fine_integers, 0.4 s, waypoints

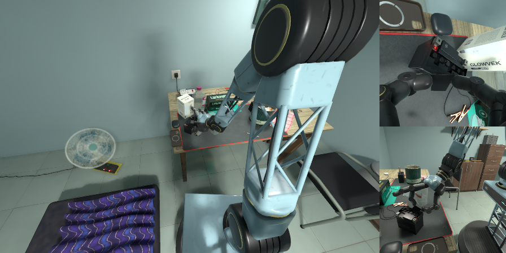R 633 192 843, 57 46 -68, 78 -7 62, 29, tips 0 -28 158, 30 110 168, 0 25 160, -30 110 168. Base. Head 2 48. Camera 19 206 1498, 67 2 -74, 3 -100 0
63319,19200,84299,18520,20528,11974,2944,0,-2823,15756,3034,11008,16801,0,2451,15997,-3034,10991,16826,0,0,0,339,8392

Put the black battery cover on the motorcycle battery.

63316,19432,85297,19256,20293,11569,2561,0,-2656,15681,3034,10999,16810,0,2234,15928,-3034,10981,16835,-11,1,2,353,8392
